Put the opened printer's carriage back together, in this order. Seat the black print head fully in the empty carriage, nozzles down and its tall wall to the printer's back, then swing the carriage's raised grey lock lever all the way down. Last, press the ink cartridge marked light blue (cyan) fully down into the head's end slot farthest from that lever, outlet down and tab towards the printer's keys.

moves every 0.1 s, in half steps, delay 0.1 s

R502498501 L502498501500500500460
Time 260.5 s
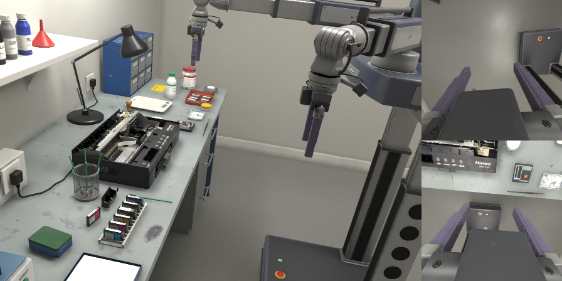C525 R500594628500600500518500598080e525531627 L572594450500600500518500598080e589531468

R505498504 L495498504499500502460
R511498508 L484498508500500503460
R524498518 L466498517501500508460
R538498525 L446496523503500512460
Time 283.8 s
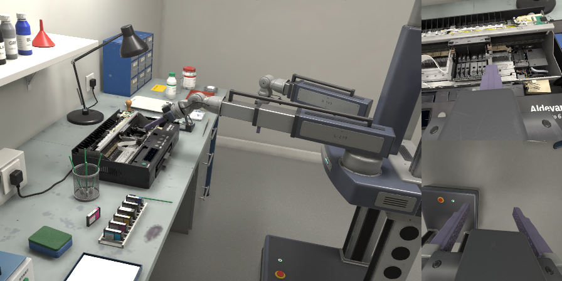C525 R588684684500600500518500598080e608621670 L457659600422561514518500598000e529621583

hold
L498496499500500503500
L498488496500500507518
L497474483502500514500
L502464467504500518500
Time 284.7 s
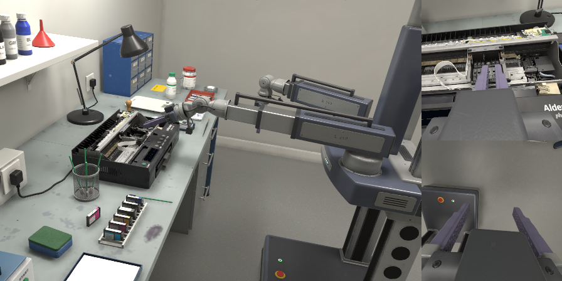C525 R588684684500600500518500598080e608621670 L457651588413547516518500598018e536621569

L502480378501498508500
L502484378500498507500
L500488377501500506500
L502490378
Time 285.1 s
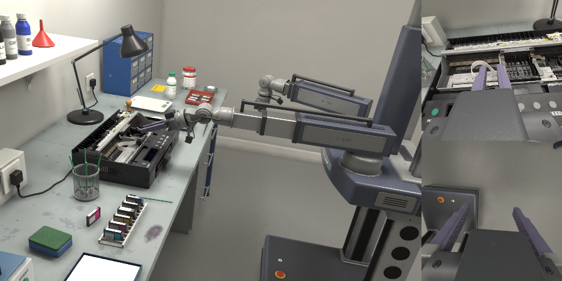C525 R588684684500600500518500598080e608621670 L457647567411542516517500598018e538621554

L501494375
L502496378
L501498375
L501498375
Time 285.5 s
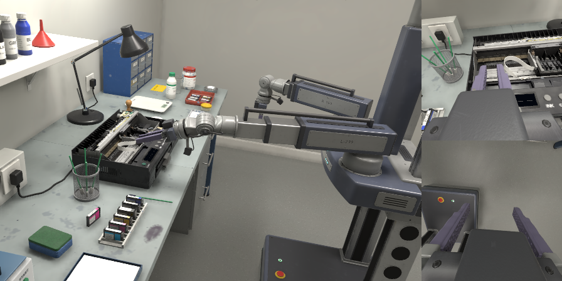C525 R588684684500600500518500598080e608621670 L457646540410540516518500598018e538621529

L502498378
L502498378
L502498378
L502500378
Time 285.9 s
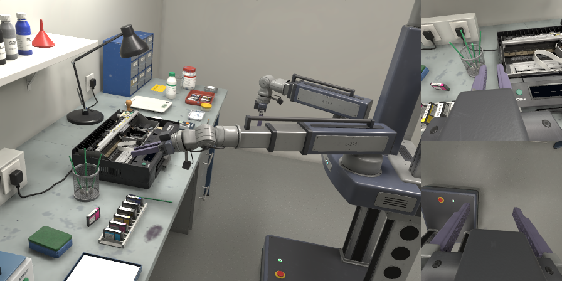C525 R588684684500600500518500598080e608621670 L457646519410540516518500598018e538621514

L500502377
L501504375500500497500
L502508378499500494500
L501512380497498493500
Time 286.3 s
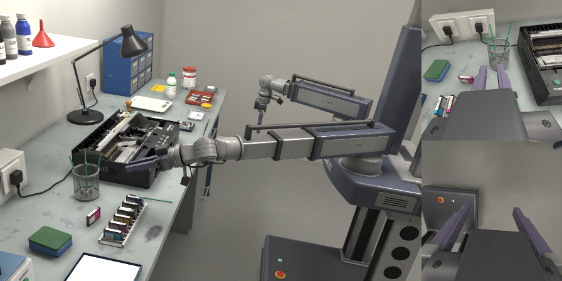C525 R588684684500600500518500598080e608621670 L457647495410541516518500598018e537621494

L499516381497498490500
L501518385498500489500
L502518395498500489500
L502516415499500492500
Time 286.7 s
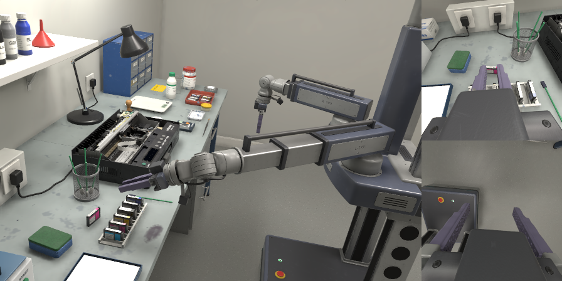C525 R588684684500600500518500598080e608621670 L457650472413546516518500598018e534621474

L502512440497500493500
L502508460499500494500
L501504481
hold
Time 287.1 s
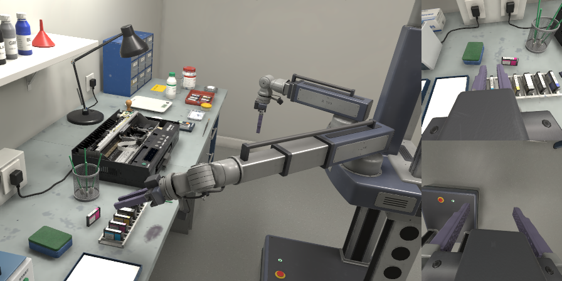C525 R588684684500600500518500598080e608621670 L458653458415551516518500598018e532621461

hold
hold
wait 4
R500504500 L499502502
R500516500e500518500 L499514502e500518503
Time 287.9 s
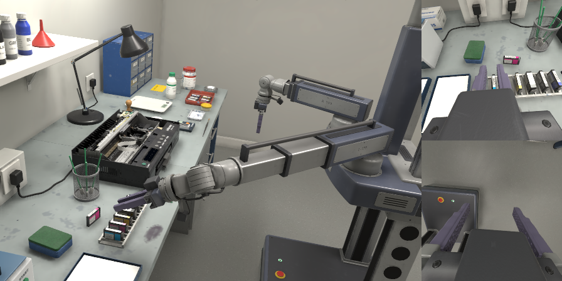C525 R588684684500600500518500598080e608621670 L458653458415551515518500598018e532621461

R500534500e500534500 L500532503e500534503
R500550500e500546500 L502550501e499546502
R500558500e500550500 L502558501e498550503
R500558500e500550500 L500556500e496550502
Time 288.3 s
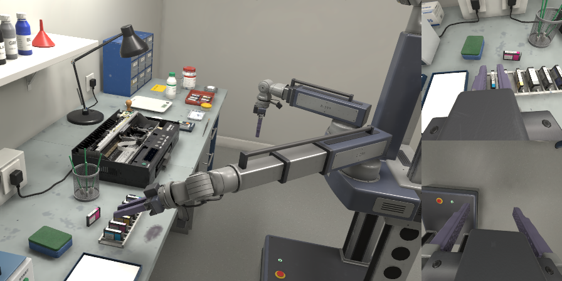C525 R588690684500600500518500598080e608626670 L458660458416551515518500598018e532626462

R502552501e500550500 L500546500e502550501
R502536501e500538500 L500530500e502538501
hold
hold
